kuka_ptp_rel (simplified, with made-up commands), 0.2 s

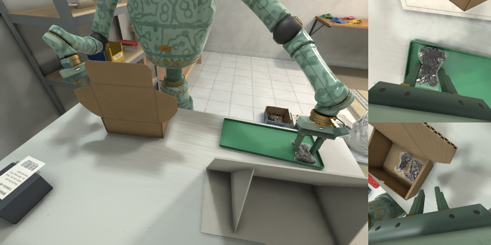R joints 14 22 -9 106 85 -121 13, 422 -222 931, 14 35 -93, 76 -64 -13, 26. L joints 29 52 -31 41 91 -66 -15, 420 609 821, 22 -2 -98, -8 -100 1, 46. Torso joints 440. Base. Camera 903 255 1297, -73 -15 -66, -22 98 1

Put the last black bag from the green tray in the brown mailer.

L: PTP_REL {A1 0.08, A2 0.08, A3 0.01, A4 0.08, A5 0.02, A6 -0.16, A7 0.12}
L: GRIP(20.1)
